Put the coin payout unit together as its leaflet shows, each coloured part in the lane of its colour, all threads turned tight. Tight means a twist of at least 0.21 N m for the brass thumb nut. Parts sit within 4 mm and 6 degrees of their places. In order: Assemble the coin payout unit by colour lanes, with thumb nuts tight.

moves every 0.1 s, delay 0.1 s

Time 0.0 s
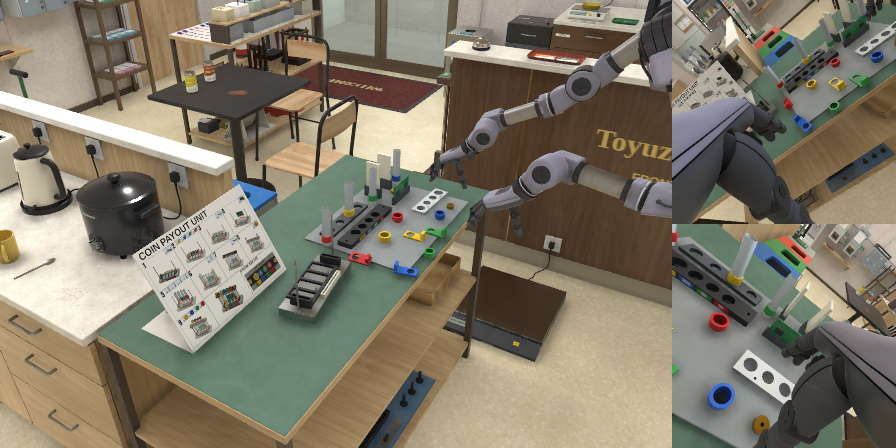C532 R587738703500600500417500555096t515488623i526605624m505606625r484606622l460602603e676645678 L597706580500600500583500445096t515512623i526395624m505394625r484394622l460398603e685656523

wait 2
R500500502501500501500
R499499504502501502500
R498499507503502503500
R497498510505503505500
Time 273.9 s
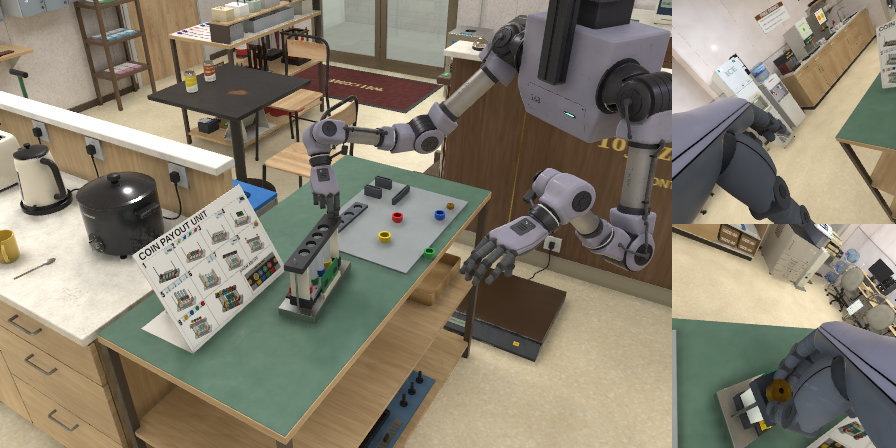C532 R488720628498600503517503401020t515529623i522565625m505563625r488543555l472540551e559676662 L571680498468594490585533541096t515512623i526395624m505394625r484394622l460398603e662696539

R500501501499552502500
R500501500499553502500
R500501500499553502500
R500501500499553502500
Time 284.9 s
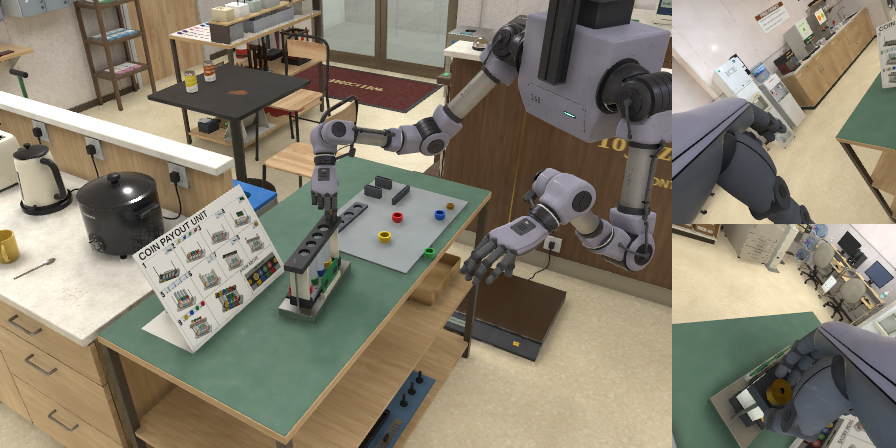C532 R488721628499600501510501400036t515521624i523572625m505572625r489540566l473538559e561678665 L571680498468594489585533541096t515512623i526395624m505394625r484394622l460398603e662696539

R501498499500456499500
R501498499500465499500
R501499500501480499500
hold
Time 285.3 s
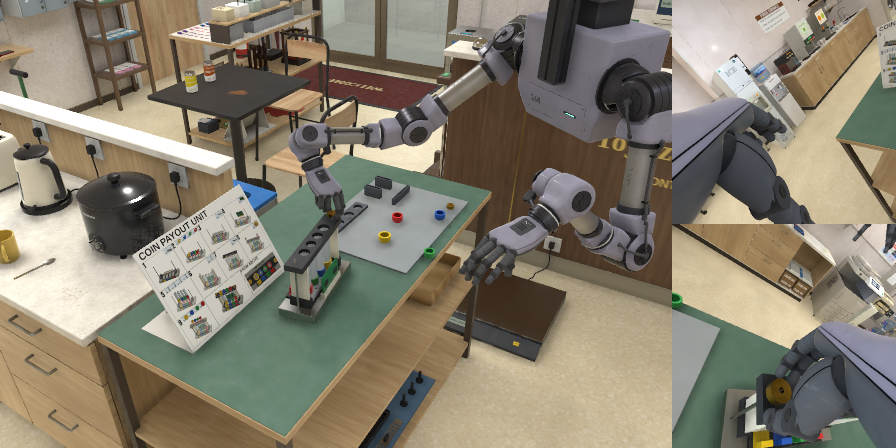C532 R488720628499600500567500426036t515521624i523572625m505572625r489540566l473538559e548664652 L571680498468594489585534541096t515512623i526395624m505394625r484394622l460398603e662696539

hold
hold
R500500500500501499500t500502500m500498500
R500500500500503500500t500505500i500496500m500495500
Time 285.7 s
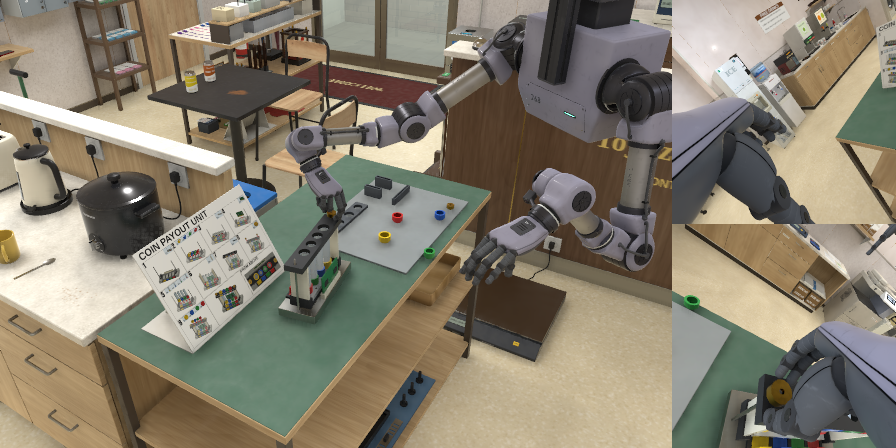C532 R488720628500600500572500431036t515521624i523572625m505572625r489540566l473538559e546661649 L571680498468594490585533541096t515512623i526395624m505394625r484394622l460398603e662696539

R500500500500505500500t500508500i499493500m500492500
R501500500500509500500t500510500i499490500m500495500
R500500500500518500500t500504500i500496500m500495500
R500500501500529500500t500501500i500501500m500499500
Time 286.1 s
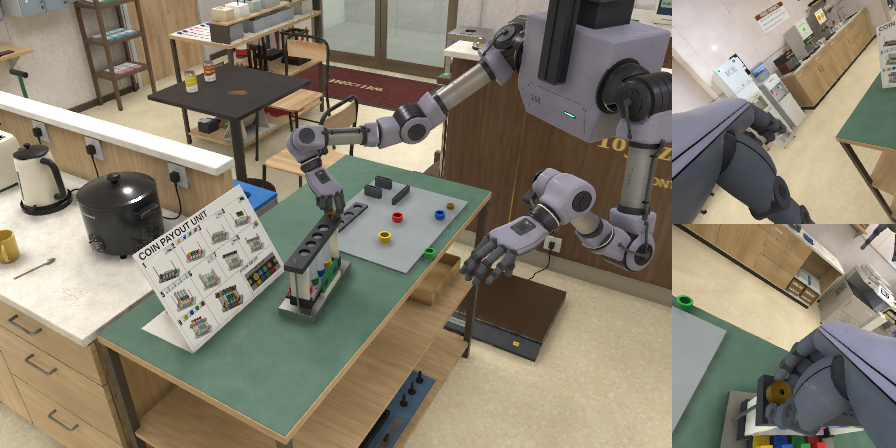C532 R488720628500600500567500426023t515527625i522566625m505565625r489540566l473538559e547663651 L571680498468594490585533541096t515512623i526395624m505394625r484394622l460398603e662696539

R500501500500541500500t501506498i500498499m500497499r500500499l500500499
R500501501500551500500t502512496i500494498m500495497r500500497l500500497
R501501500500556500500t502514496i499492498m500494497
R501500500499558501500r500500497l500500498
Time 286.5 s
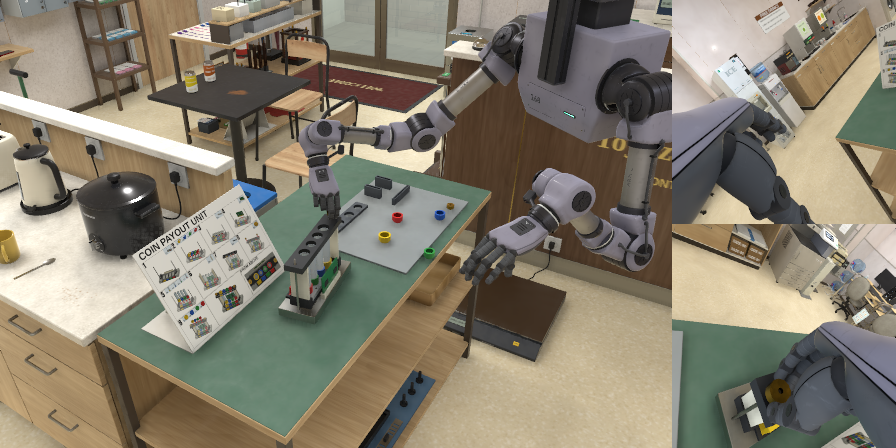C532 R488720628500600501520501402021t514529624i522566625m505564625r489540565l473538558e558676663 L571680498468594490585533541096t515512623i526395624m505394625r484394622l460398603e662696539

R501500500499557501500i499492498m500494499r500500497l500500498
R501500499499558501500t503513497r500500497l500500498
R500500499500557501500m500494498r500500497l500500498
R500500499500557501500
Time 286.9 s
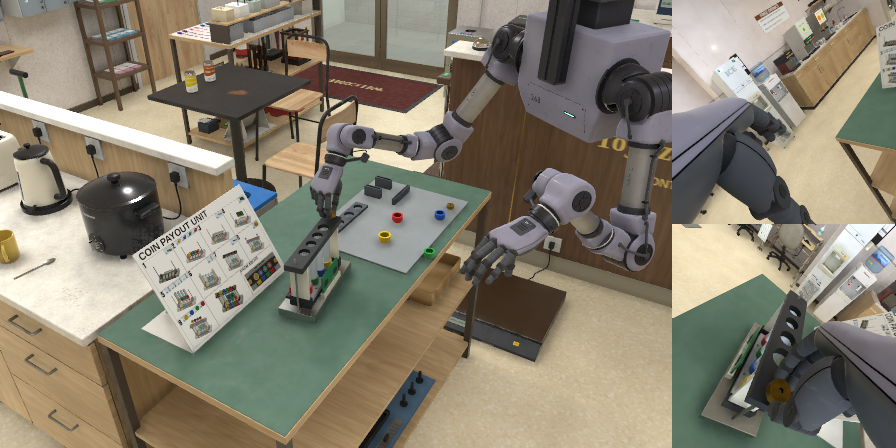C532 R488720628501600501442501418020t514529624i522566625m505563625r489540561l473538555e576688668 L571680498468594490585533541096t515512623i526395624m505394625r484394622l460398603e662696539

R500500499501558501500t504514496r500501497l500501498
R500500499501558500500
R500500499501558500500
R500500499501558500500m500496499r500501499l500501498
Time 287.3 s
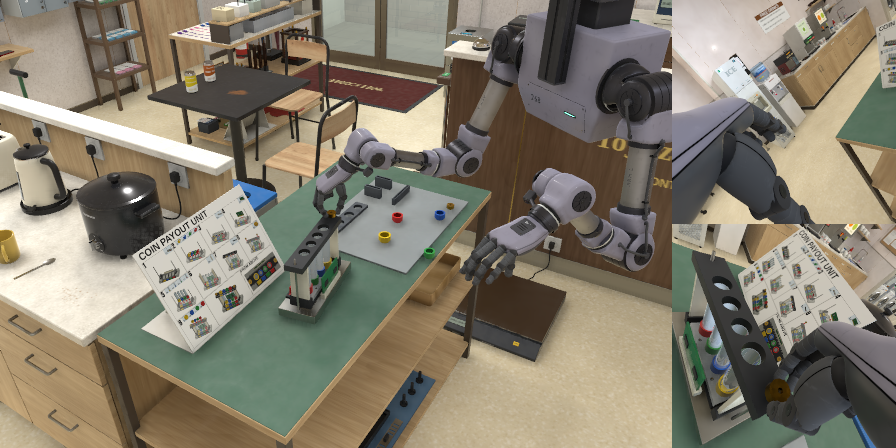C532 R488720628501600499401501485020t515529624i522565625m505562625r488541557l473539553e587693652 L571680498468594490585533541096t515512623i526395624m505394625r484394622l460398603e662696539

R499500498502557501500
R499500498502557500500
R499500498502557500500t502514496r500501499l500501500
R498500499502558500500
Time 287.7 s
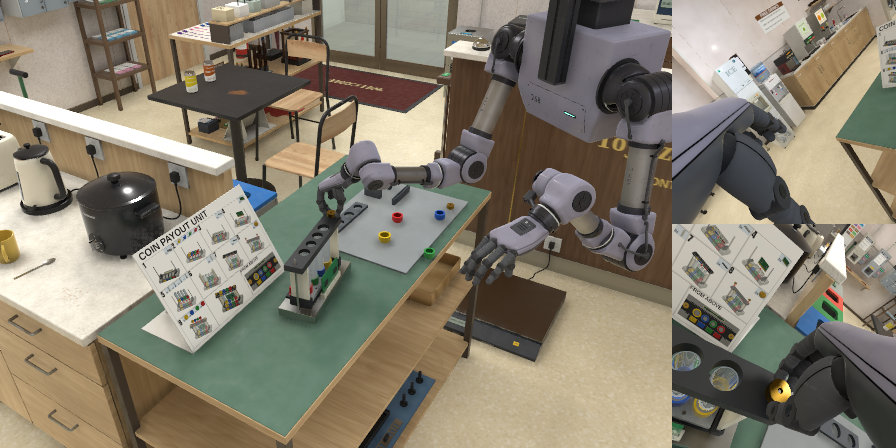C532 R489720628500600499421501561020t515529624i522565625m505562625r488542556l472540551e585688636 L571680498468594489585533541096t515512623i526395624m505394625r484394622l460398603e662696539

R498500499502556500500
R498499499501556500500
R499499500501549499500
R499499500501537499500t505515496m500496498
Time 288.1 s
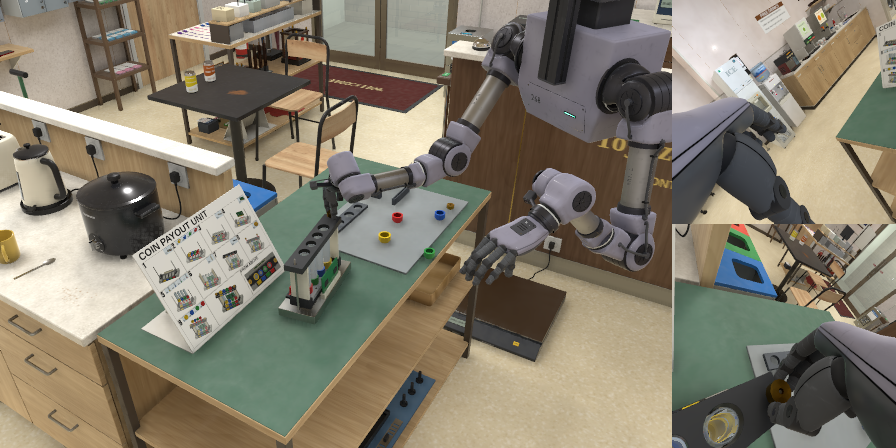C532 R488720628500600500479500598020t513529624i522565625m505562625r488543556l472540551e569676628 L571680498468594489585533541096t515512623i526395624m505394625r484394622l460398603e662696539

R499499501501522499500
R499499501
hold
R499499501500500500500
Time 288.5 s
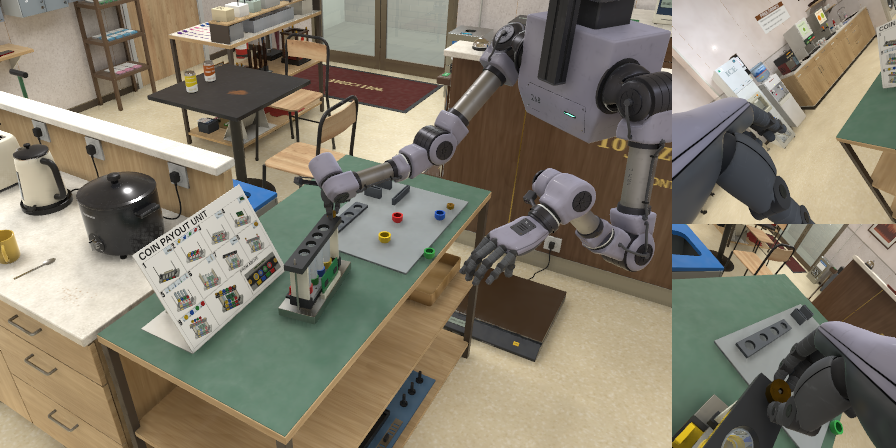C532 R489720627500600500524499597020t514529624i522565625m505563625r488543556l472540551e560668626 L571680498468594489585533541096t515512623i526395624m505394625r484394622l460398603e662696539

hold
hold
R498499501500502500500t503511497i499494498m500497499
R499500501500501500500t501504500i500498500m500499500
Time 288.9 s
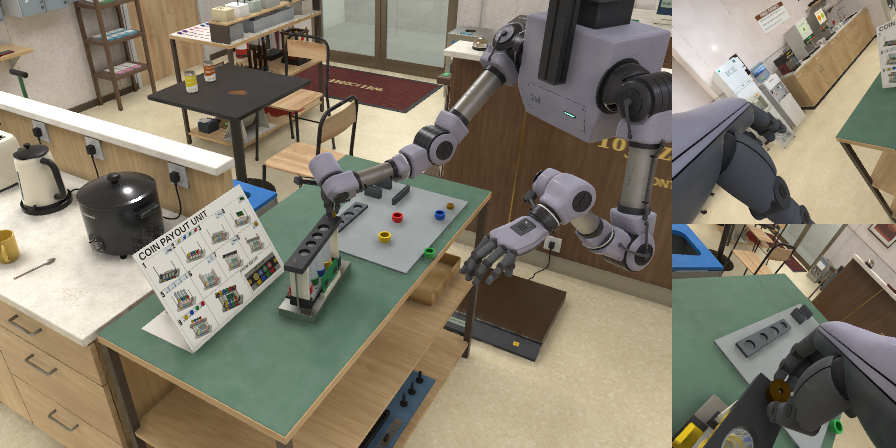C532 R489720627500600500524500597020t514529624i522565625m505562625r488543556l472540551e560668626 L571680498468594490585533541096t515512623i526395624m505394625r484394622l460398603e662696539

R499500501500490500500t500499500i500501500m500501500
R499500500500476500500
R499500500500461500500i500501500m500501500
R500500500500452500500t500500499i500501500
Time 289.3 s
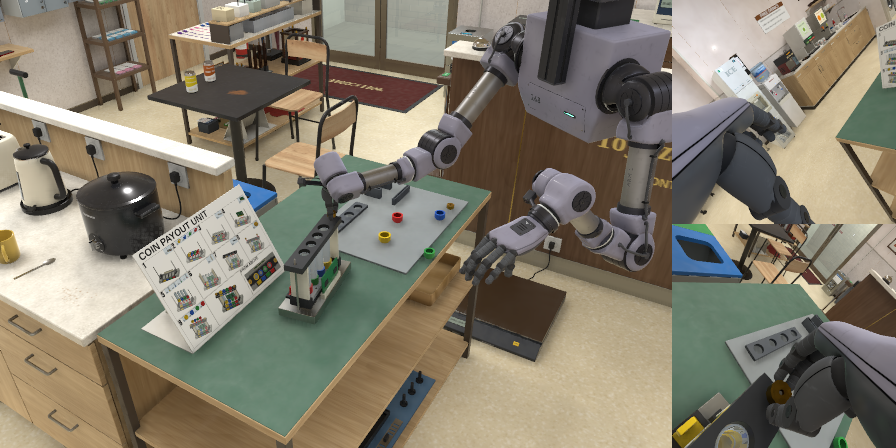C532 R488720628500600500504500600024t514526624i522566625m505564625r488543556l472540551e563671626 L571680498468594490585533541096t515512623i526395624m505394625r484394622l460398603e662696539

R501501500501448500500t500497500i500503500m500502500
R500501500501447500500t500494500i501506500m500507500r500499503l500499502
R500500500500446500500i500504500m500507500r500498506l500499504
R500500501499446500500t501497500r500498508l500499504
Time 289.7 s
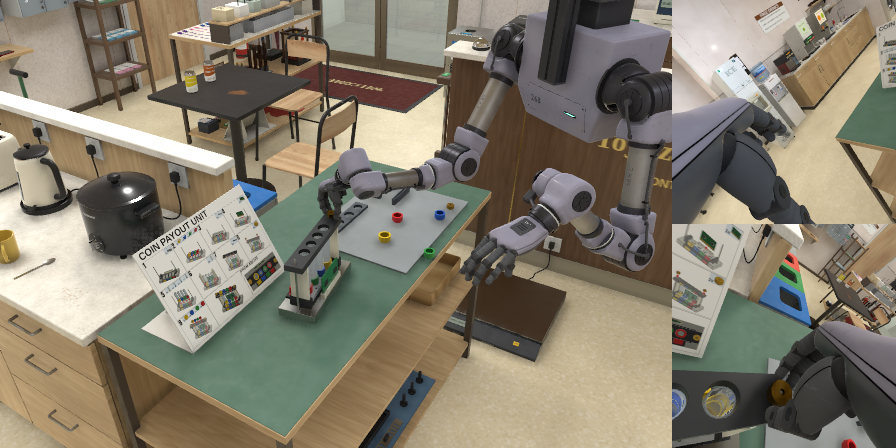C532 R488720627501600500436500577032t514523624i523571625m505569625r488542557l472540552e579684631 L571680498468594490585533541096t515512623i526395624m505394625r484394622l460398603e662696539

R500500501499447501500t501500500i500501500l500499505
R500500500499447501500r500500504
R500500500499447500500l500499503
R500500500499447500500
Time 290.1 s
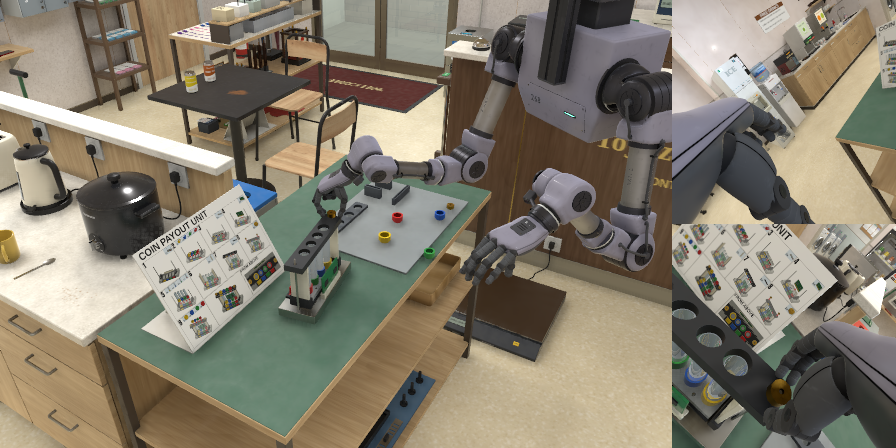C532 R488720628501600501401500512036t515521624i523572625m505572625r489540565l473538558e588692643 L571680498468594490585533541096t515512623i526395624m505394625r484394622l460398603e662696539

R500500500499446500500r500500501l500499501
R500499500499447500500
R499499500499448499500
R499500500499446499500
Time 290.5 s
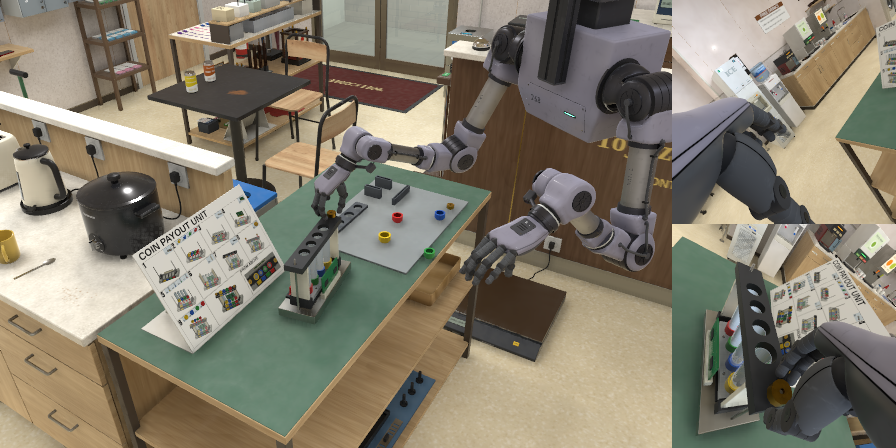C532 R488720628499600502419501441036t515522624i523572625m505572625r489540566l473537559e584692660 L571680498468594490585533541096t515512623i526395624m505394625r484394622l460398603e662696539

R499500500498446499500
R500499500498447498500
R500499501499447498500
R499499500499447499500
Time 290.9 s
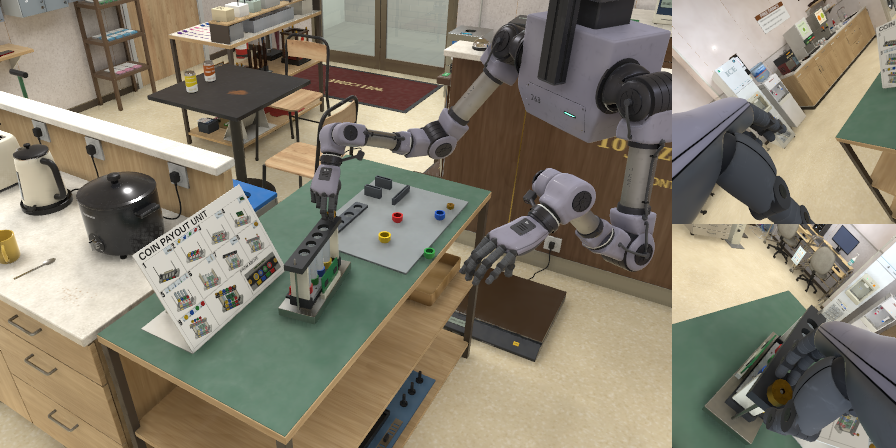C532 R488721628499600501483501401036t515522624i523572625m505572625r489540566l473537559e570684669 L571680498468594490585533541096t515512623i526395624m505394625r484394622l460398603e662696539

R499499500499447499500
R500499499500448498500
R501498499500455498500
R501498499500464498500
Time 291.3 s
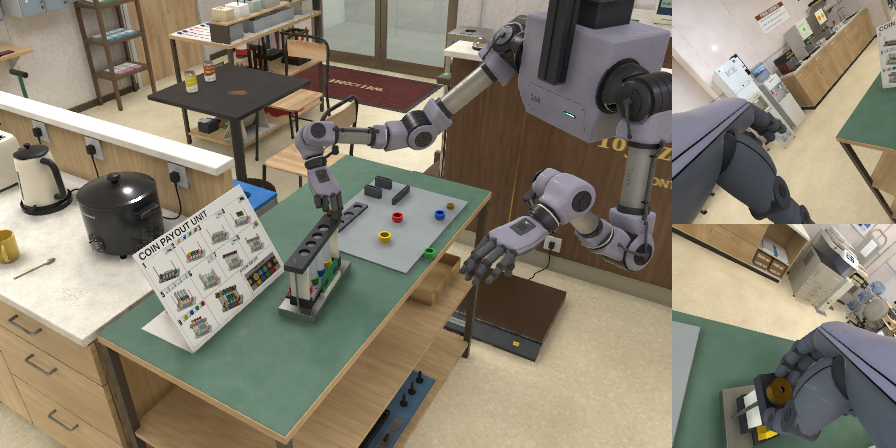C532 R488721628499600500552501415036t515522624i523572625m505572625r489540566l473537559e553671658 L571680498468594489585534541096t515512623i526395624m505394625r484394622l460398603e662696539

R501499500500479499500
hold
R502499501501499499500
hold
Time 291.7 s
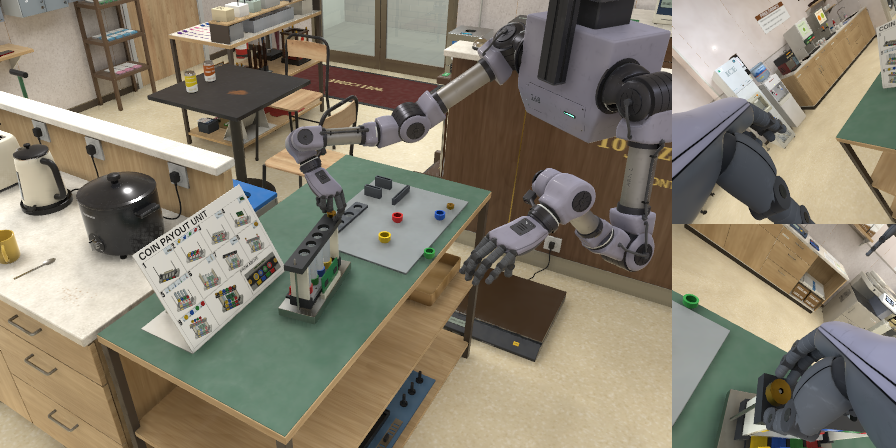C532 R488720628500600499572500431036t515522624i523572625m505572625r489540566l473537559e546661650 L571680498468594490585533541096t515512623i526395624m505394625r484394622l460398603e662696539

hold
R500501500500501500500t500501500i500499500m500498500
R500501500500503500500t500505500i500495500m500495500
R500500500500505500500t500508500i499492500m500492500
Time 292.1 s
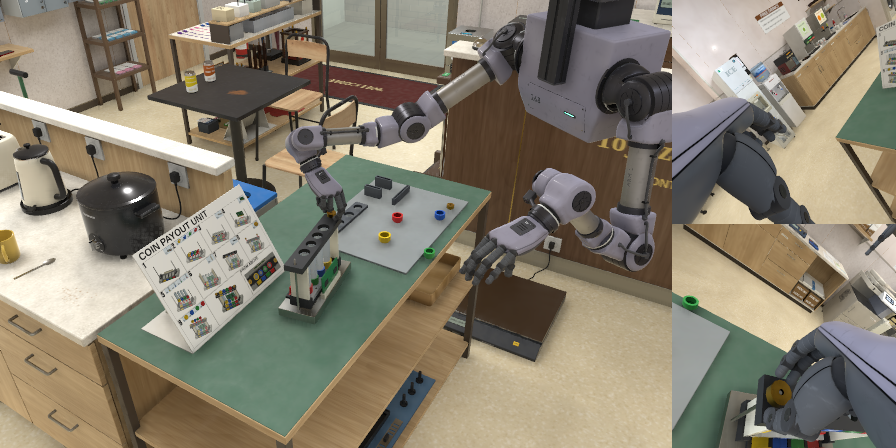C532 R488720628500600500572500430035t515522624i523572625m505572625r489540566l473537559e546661650 L571680498468594490585533541096t515512623i526395624m505394625r484394622l460398603e662696539

R500499500500509500500t500510500i499490500m500495500
R500500500500518500500t500504500i500495500m500495500
R500501500500529500500t500501499i500499499m500499499
R500501500500541500500t501507498i500496499m500497499r500500499l500500499
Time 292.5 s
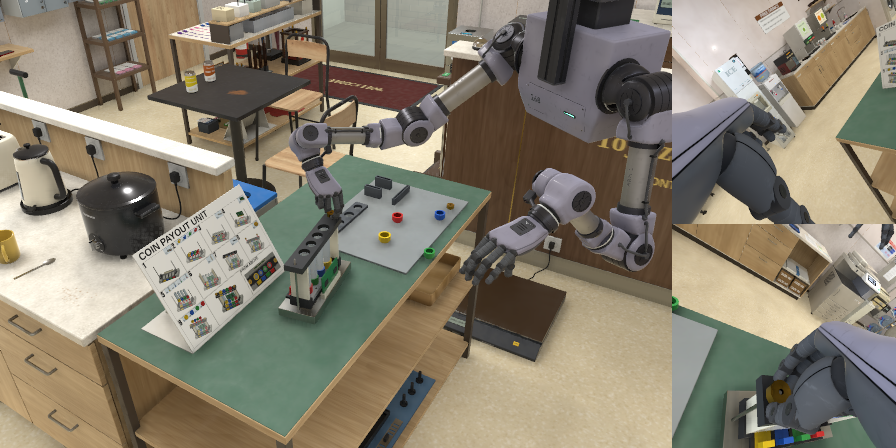C532 R488720628500600500561500421023t515528625i522565626m505565625r489540566l473537559e549666653 L571680498468594490585533541096t515512623i526395624m505394625r484394622l460398603e662696539

R500500501500550500500t502513496i500494498m500495498r500500497l500500497
R500500500500556500500t502514496i499492498m500494498
R500500500500557501500r500500497l500500497
R500500500500557501500t502512497r500500497l500500498
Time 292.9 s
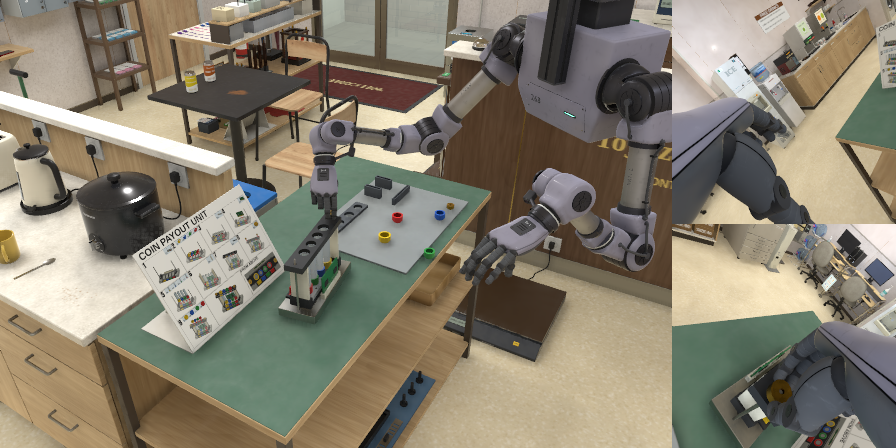C532 R488720628501600501490501401021t515529624i522565625m505564625r489540563l473537556e563679666 L571680498468594490585533541096t515512623i526395624m505394625r484394622l460398603e662696539

R500500500499558501500l500500498
R499500500500558501500r500500497l500501498
R500500500501557501500
R500500500501557501500r500501497l500501498
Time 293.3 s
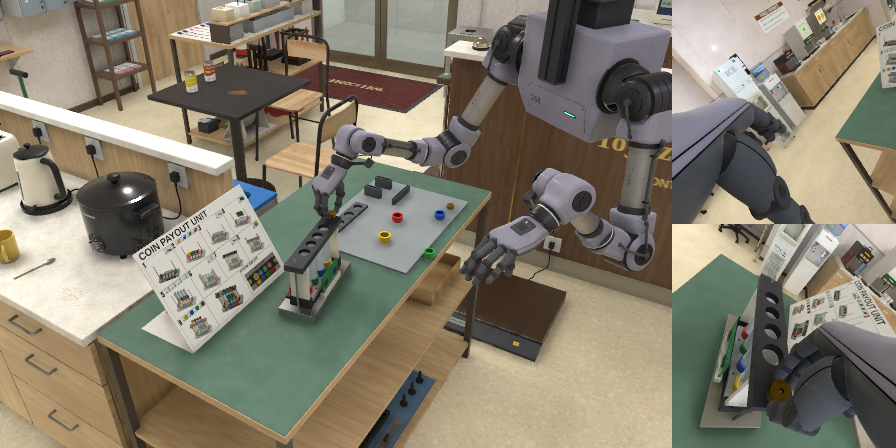C532 R488720628501600500420501440020t515529624i522565625m505564625r489540560l473538554e580690665 L571680498468594490585533541096t515512623i526395624m505394625r484394622l460398603e662696539

R499500500501557501500
R499500500501557500500
R499500500502557500500r500501498l500501499
R500500500502557500500
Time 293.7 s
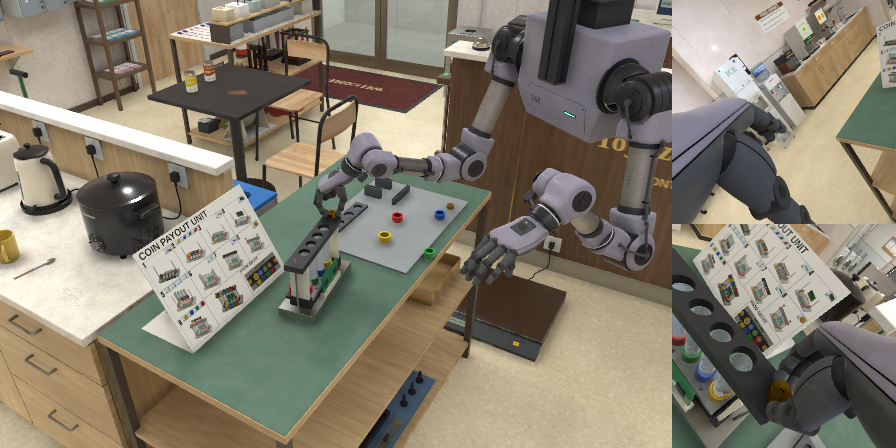C532 R488720628501600498401501516020t515529624i522565625m505563625r488541557l473539552e588692648 L571680498468594489585533541096t515512623i526395624m505394625r484394622l460398603e662696539

R500500500502557500500
R499500500502557499500
R499500499502557499500
R500500500501557499500
